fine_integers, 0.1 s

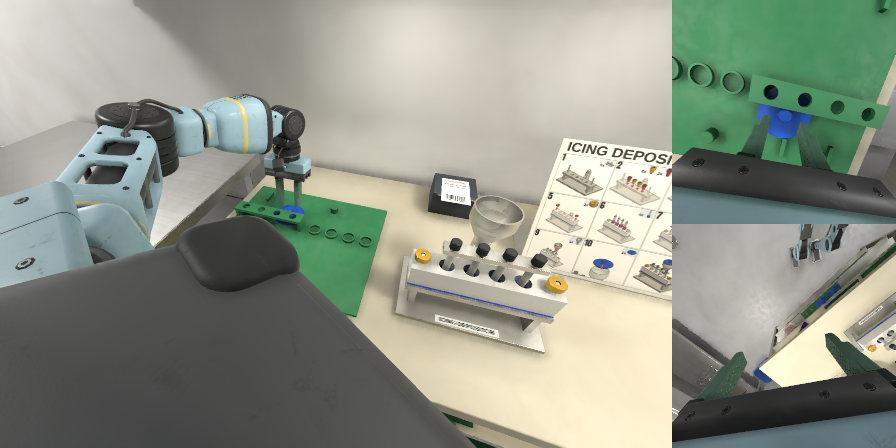R 349 -314 1305, 0 0 -100, 0 100 0, 110. L 419 599 945, -15 -9 -99, -50 87 0, 38. Base. Head 48 43. Camera 115 62 1409, 49 55 -68, 75 -67 0
34871,-31410,130460,12,31416,64,11000,41943,59941,94524,7684,-28738,686,3836,0,0,0,8423,7444

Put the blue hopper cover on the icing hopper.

34883,-31392,130449,12,31418,62,11000,41601,59709,92424,7698,-28738,678,3836,-12,2,3,8409,7447
